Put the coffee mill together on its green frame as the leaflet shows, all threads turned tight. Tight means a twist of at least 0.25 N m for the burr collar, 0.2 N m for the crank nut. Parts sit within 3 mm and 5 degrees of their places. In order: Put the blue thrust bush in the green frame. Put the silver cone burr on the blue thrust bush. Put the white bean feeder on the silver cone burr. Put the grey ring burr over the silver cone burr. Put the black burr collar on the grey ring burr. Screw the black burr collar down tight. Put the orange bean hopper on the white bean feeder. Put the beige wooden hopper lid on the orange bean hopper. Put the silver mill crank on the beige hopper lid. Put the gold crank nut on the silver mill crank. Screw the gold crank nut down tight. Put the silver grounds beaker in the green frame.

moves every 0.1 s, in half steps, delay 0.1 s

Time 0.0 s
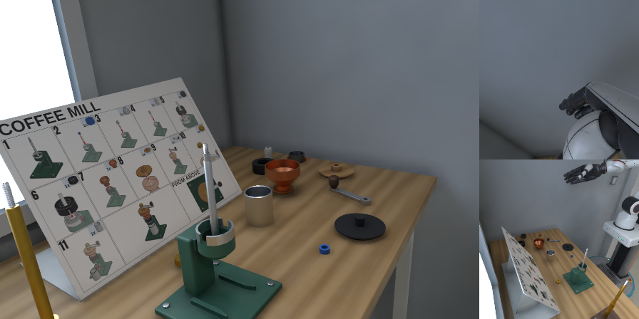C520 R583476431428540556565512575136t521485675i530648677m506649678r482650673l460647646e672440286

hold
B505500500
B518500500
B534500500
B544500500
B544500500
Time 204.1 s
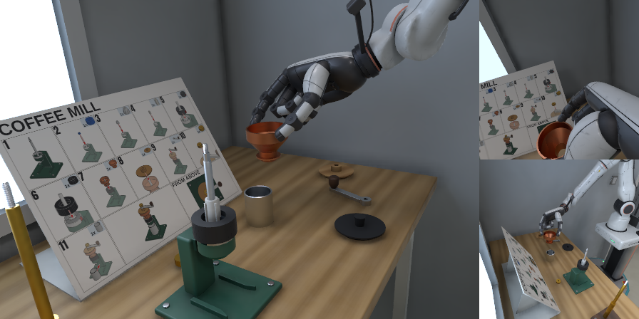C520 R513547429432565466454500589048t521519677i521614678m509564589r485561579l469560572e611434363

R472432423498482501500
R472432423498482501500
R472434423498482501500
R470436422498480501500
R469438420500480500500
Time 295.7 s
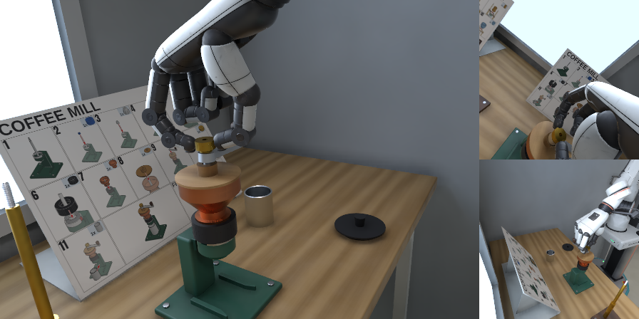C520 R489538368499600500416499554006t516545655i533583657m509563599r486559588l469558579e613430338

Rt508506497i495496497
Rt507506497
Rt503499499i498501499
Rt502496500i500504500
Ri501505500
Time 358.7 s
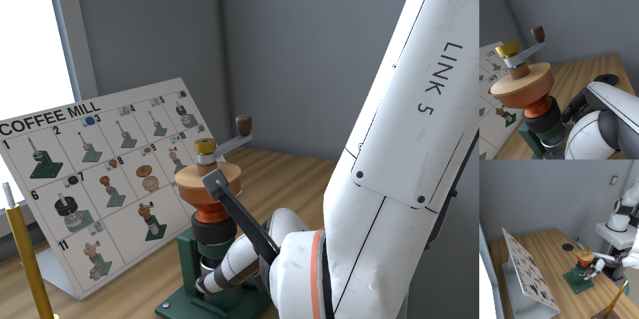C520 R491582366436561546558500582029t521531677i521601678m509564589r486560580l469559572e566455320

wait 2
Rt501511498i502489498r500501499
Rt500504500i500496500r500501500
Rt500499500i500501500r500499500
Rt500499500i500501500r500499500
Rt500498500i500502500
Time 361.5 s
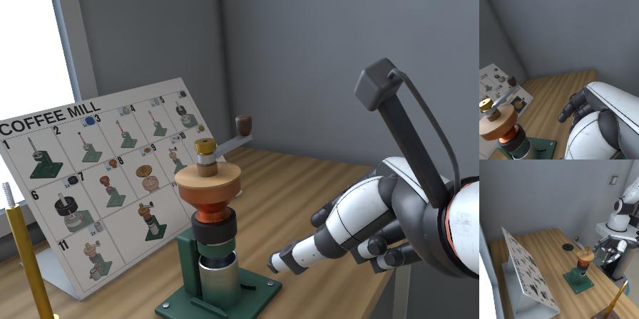C520 R517559348436561546558500581050t521517677i521616678m509562605r486557594l470555584e593438317

hold
hold
hold
hold
hold
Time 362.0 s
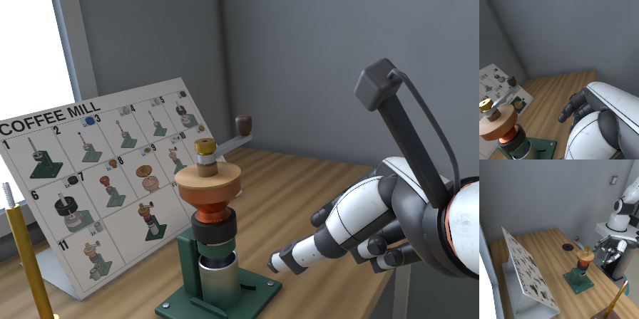C520 R517559348436561546558500581050t521517677i521616678m509562605r486557594l470555584e593438317

hold
hold
hold
hold
hold
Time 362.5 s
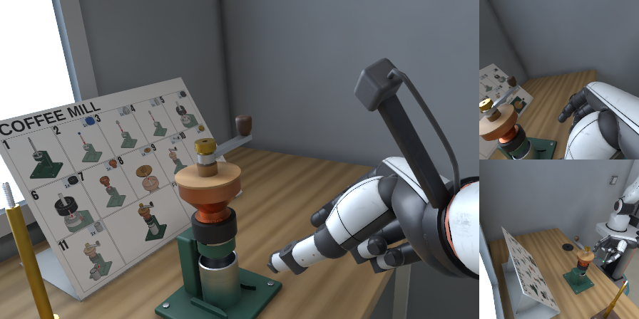C520 R517559348436561546558500581050t521517677i521616678m509562605r486557594l470555584e593438317

done
